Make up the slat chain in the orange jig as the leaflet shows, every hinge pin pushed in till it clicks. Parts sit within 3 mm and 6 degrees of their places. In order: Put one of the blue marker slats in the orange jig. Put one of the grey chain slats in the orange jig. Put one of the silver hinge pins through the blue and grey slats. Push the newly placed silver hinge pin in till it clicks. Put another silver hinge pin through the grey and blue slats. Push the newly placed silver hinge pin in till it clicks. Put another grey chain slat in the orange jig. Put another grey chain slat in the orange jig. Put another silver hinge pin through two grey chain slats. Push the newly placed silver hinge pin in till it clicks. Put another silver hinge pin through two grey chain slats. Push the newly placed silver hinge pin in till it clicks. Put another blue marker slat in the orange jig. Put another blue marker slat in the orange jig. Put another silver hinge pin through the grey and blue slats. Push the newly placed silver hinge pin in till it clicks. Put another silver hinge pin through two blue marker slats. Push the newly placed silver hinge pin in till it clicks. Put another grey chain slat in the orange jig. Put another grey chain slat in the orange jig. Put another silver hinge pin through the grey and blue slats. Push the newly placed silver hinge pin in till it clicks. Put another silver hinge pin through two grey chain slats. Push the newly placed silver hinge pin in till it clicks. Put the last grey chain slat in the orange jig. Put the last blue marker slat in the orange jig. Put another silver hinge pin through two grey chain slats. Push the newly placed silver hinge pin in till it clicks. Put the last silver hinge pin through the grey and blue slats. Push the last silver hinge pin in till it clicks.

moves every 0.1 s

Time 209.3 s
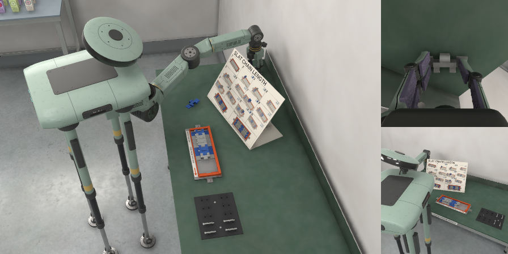C546 R590858705511599510434500576051e499812669

R500500500500500500485
hold
hold
hold
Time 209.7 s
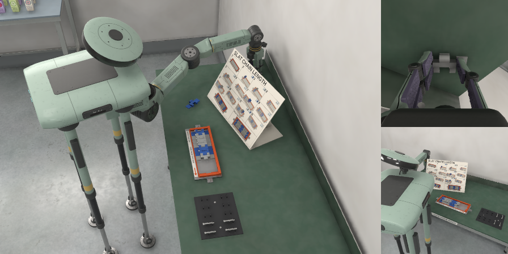C546 R590858705511599510434500576043e499812669

hold
hold
R500500500500500500491
hold
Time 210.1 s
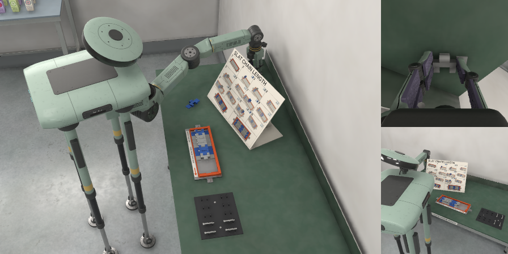C546 R590858705511599510434500576042e499812669

hold
hold
R500486500
R498474500500501500500
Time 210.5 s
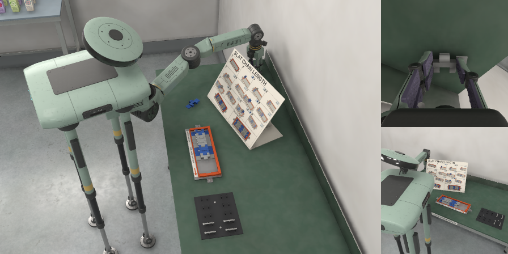C546 R590856705511599509434500575042e499811668

R492473499500505500500
R484480499500511500500
R469489498500520500500
R454495496500529500500
